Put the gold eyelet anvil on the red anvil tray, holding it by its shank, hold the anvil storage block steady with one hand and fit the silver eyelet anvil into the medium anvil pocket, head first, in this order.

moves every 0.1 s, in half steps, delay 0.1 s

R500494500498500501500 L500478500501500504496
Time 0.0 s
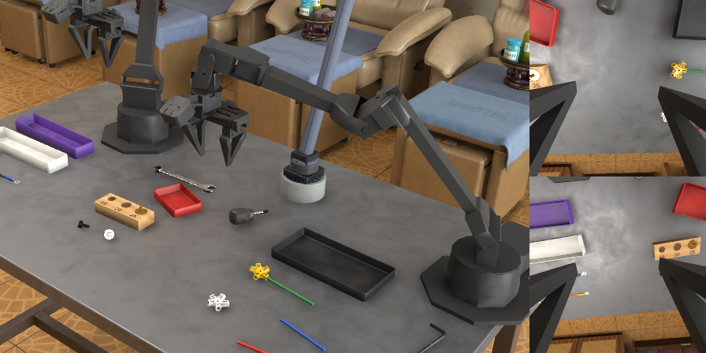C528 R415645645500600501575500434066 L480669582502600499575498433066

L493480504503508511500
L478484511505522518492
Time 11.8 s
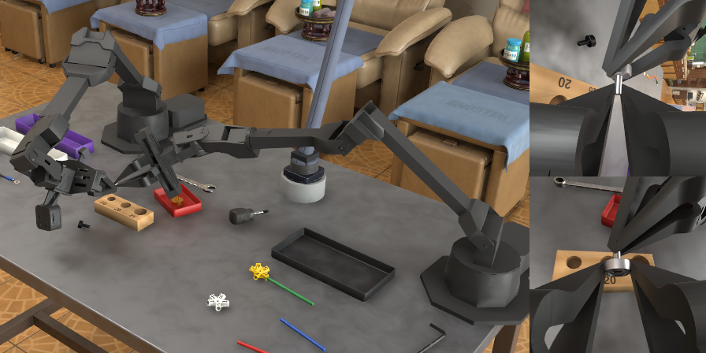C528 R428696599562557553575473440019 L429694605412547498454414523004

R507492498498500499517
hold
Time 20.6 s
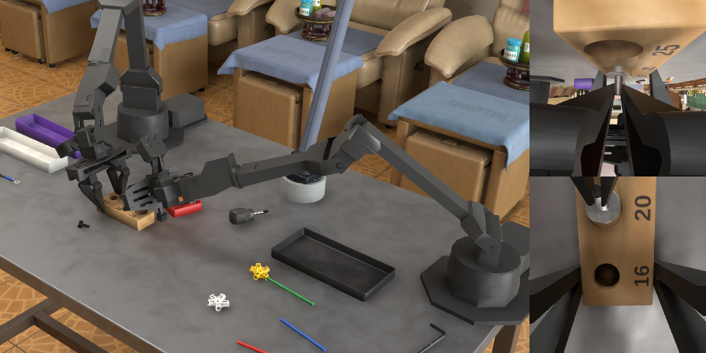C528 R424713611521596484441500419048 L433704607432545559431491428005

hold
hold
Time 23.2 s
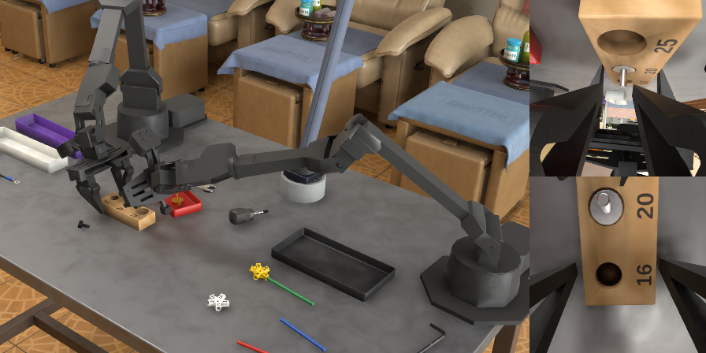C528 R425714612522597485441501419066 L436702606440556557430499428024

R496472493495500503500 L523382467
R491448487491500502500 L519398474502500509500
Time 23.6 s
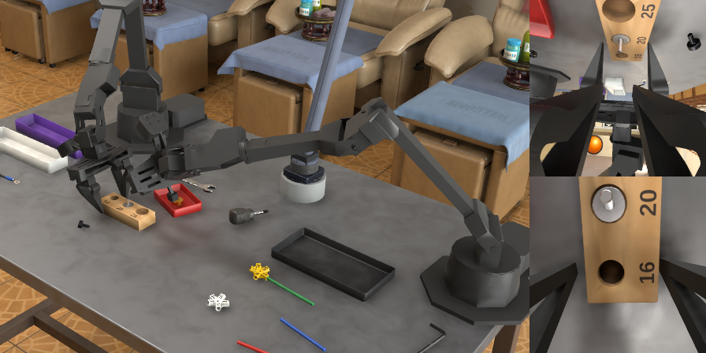C528 R425713612521597486441501419066 L440692601439556557431498428024

R485396496
R488392499 L501444498
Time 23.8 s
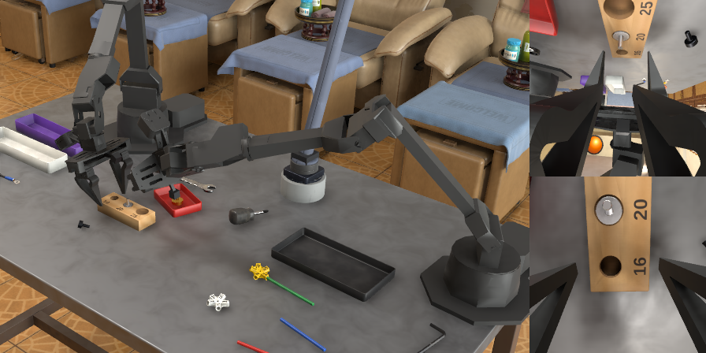C528 R424708612521596485442500419066 L441690600440556557431498428024

R488398499
R488414497
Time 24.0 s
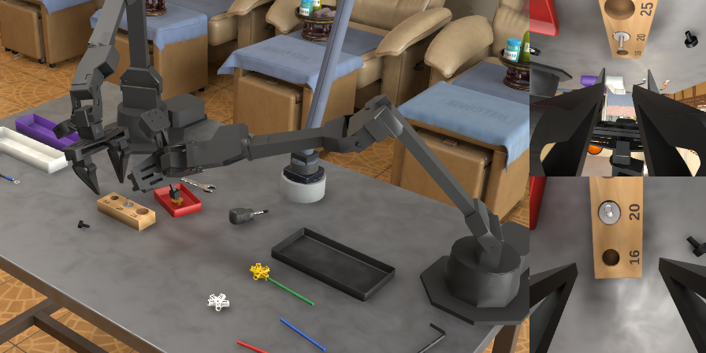C528 R423701613521597484441500419066 L441690600440556557431499428024

R489438495493502502500
hold
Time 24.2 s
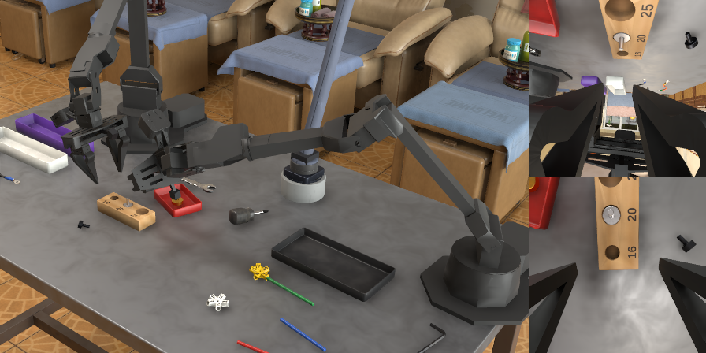C528 R423695613521597484442499419066 L441691600440556557430499428024

hold
hold
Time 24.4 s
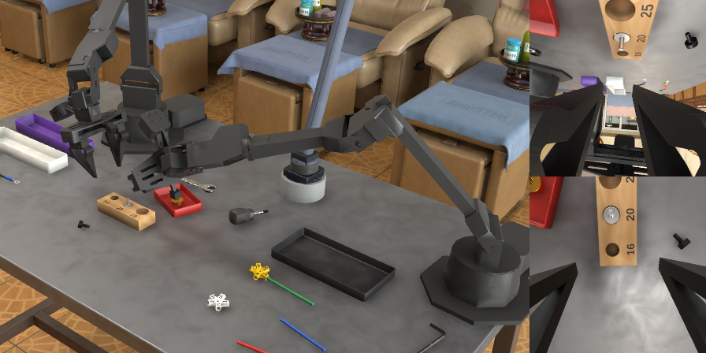C528 R422693613521597484441500419066 L441691600440556557430499428024

hold
hold
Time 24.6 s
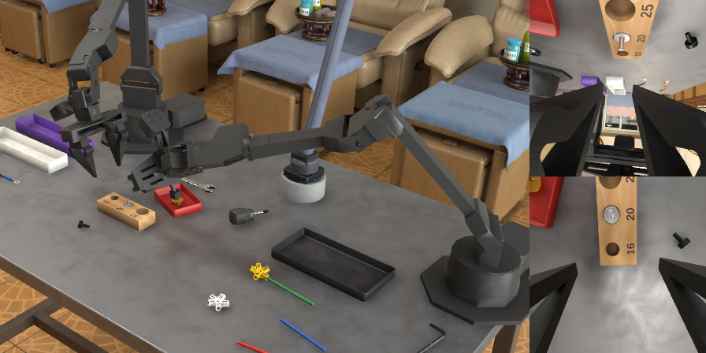C528 R422693614521597485441500419066 L441691600440556557430499428024

hold
hold
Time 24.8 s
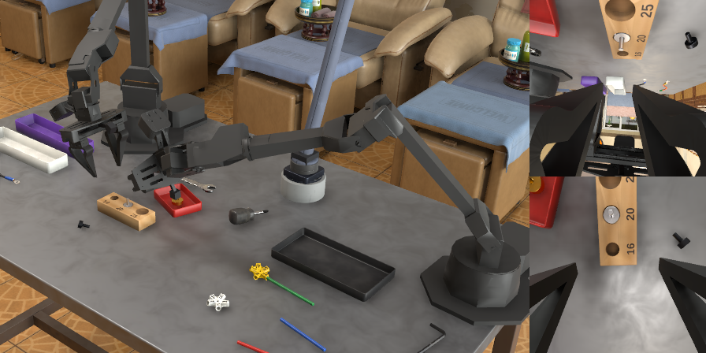C528 R422693614521597485441500419066 L441691600440556557430499428024

hold
hold
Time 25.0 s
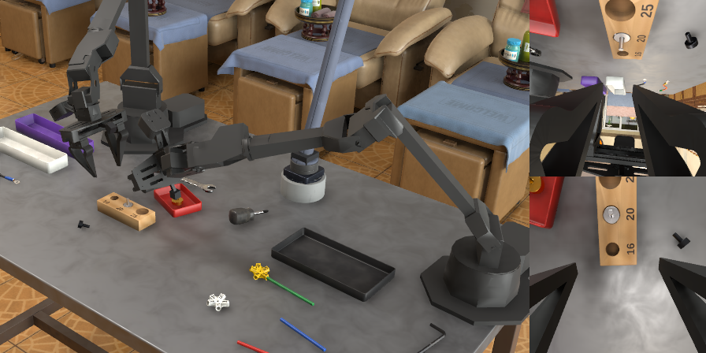C528 R422693614521597484441500419066 L441691600440556557430499428024

hold
hold
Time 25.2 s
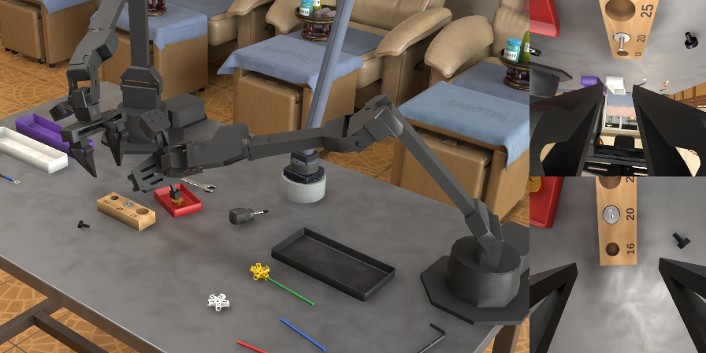C528 R422693613521597484441500419066 L441691600440556557430499428024

done
